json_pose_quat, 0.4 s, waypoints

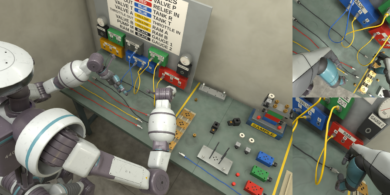R 734 -302 865, 3 0 -100, 100 5 4, 23, tips 24 26 134, 25 84 135, 9 54 93. L 575 -86 966, -16 -90 -41, -39 -32 86, 17, tips 21 -32 153, 23 -86 156, 8 -54 93. Base. Camera -68 -651 2067, 50 32 -80, 56 -83 2
{"right": {"position": [0.734, -0.302, 0.865], "rotation": [0.012, 0.691, 0.723, 0.013], "gripper": 0.023, "thumb": [0.024, 0.026, 0.134], "index": [0.025, 0.084, 0.135], "middle": [0.009, 0.054, 0.093]}, "left": {"position": [0.575, -0.086, 0.966], "rotation": [0.543, 0.811, -0.211, 0.045], "gripper": 0.017, "thumb": [0.021, -0.032, 0.153], "index": [0.023, -0.086, 0.156], "middle": [0.008, -0.054, 0.093]}, "base": [0.000, 0.000, 0.000]}

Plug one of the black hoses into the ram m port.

{"right": {"position": [0.750, -0.298, 0.842], "rotation": [0.016, 0.691, 0.723, 0.014], "gripper": 0.022, "thumb": [0.024, 0.027, 0.133], "index": [0.026, 0.084, 0.136], "middle": [0.008, 0.054, 0.093]}, "left": {"position": [0.575, -0.085, 0.967], "rotation": [0.544, 0.811, -0.211, 0.045], "index": [0.023, -0.085, 0.156]}}
